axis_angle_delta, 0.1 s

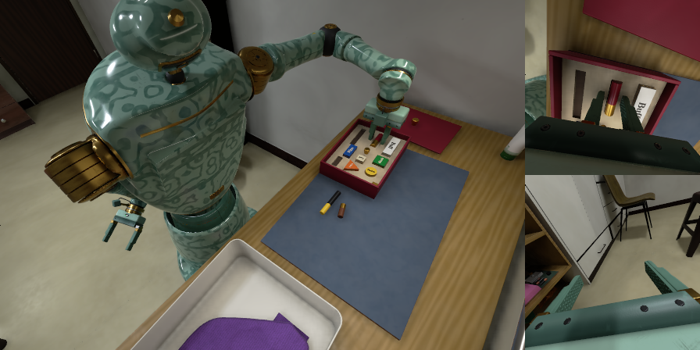R -132 -323 497, 36 -89 -28, -93 -36 -4, 110. L 461 452 790, 0 0 -100, 100 5 0, 29. Base. Camera 657 -242 1367, -50 45 -74, 74 67 -9

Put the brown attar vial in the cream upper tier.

right position: 0.0 0.0 0.0
left position: 0.0 -0.1 1.6; rotation: -0.05 -0.07 1.00 0.3
base: 0.0 0.0 0.0
